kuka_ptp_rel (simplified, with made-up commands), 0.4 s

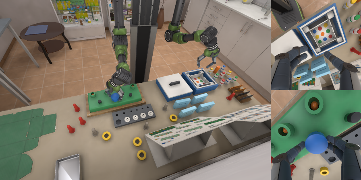R joints -2 17 79 -39 -109 -77, 550 -273 95, 0 0 -100, 34 94 0, 54, tips 0 -35 145, 12 36 146, -12 35 147. L joints 20 -6 129 -29 -93 -141, 397 390 217, 0 0 -100, 37 93 0, 44, tips 0 31 145, 12 -30 147, -12 -30 147. Torso joints 773. Base. Camera 1077 -209 814, -62 9 -78, 9 99 4

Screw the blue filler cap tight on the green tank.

R: PTP_REL {A1 -0.16, A2 -7.84, A3 10.62, A4 1.55, A5 23.77, A6 -33.48}
R: GRIP(59.6)
R: SET_thumb({thumb_x 0.0, thumb_y -1.4, thumb_z 0.0})
R: SET_index({index_x 0.0, index_y 1.6, index_z 0.1})
R: SET_middle({middle_x 0.0, middle_y 1.7, middle_z 0.3})
L: GRIP(44.5)
